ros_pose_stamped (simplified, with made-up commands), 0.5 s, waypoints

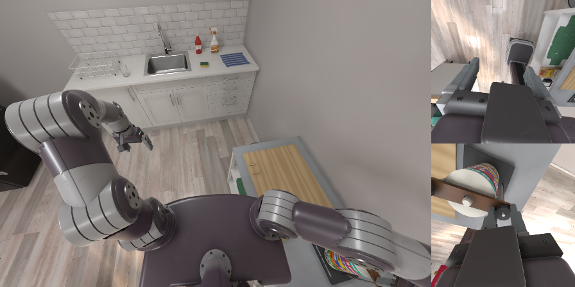R -182 -646 244, 0 0 -100, -78 -63 0, 30. L 388 329 432, 0 0 -100, 0 -100 0, 94. Base. Camera 10 -7 1004, 55 -3 -83, -6 -100 0
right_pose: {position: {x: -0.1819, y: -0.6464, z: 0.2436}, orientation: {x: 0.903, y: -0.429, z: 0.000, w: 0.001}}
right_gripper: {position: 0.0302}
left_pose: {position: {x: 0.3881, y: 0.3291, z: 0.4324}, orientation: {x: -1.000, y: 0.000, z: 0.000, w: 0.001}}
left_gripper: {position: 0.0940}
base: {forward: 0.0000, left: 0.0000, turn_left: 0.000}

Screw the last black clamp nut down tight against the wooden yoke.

right_pose: {position: {x: -0.1822, y: -0.6464, z: 0.2446}, orientation: {x: 0.550, y: -0.835, z: 0.000, w: 0.002}}
right_gripper: {position: 0.0000}
left_pose: {position: {x: 0.3879, y: 0.3291, z: 0.4324}, orientation: {x: -1.000, y: 0.000, z: 0.001, w: 0.000}}
